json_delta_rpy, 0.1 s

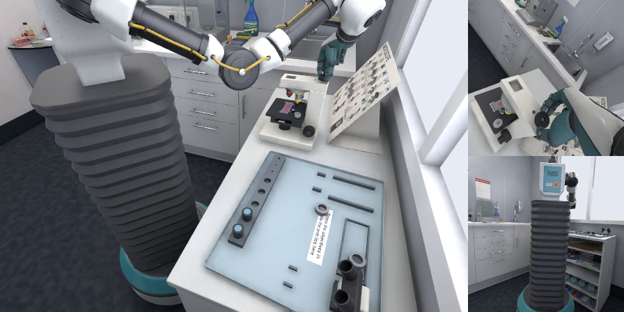R 600 -239 1079, 0 0 -100, 42 91 0, 28, tips 15 25 124, 24 68 126, 6 68 125, -10 40 66, -21 39 60. Base. Camera 39 -802 1382, 30 70 -65, 91 -41 -3

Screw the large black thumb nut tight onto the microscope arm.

{"arm": {"grip": 0.13, "thumb": {"thumb_x": 0.8, "thumb_y": 5.4, "thumb_z": -0.8}, "index": {"index_x": -0.3, "index_y": -2.8, "index_z": -0.2}, "little": {"little_x": -0.1, "little_y": 0.0, "little_z": -1.0}}}
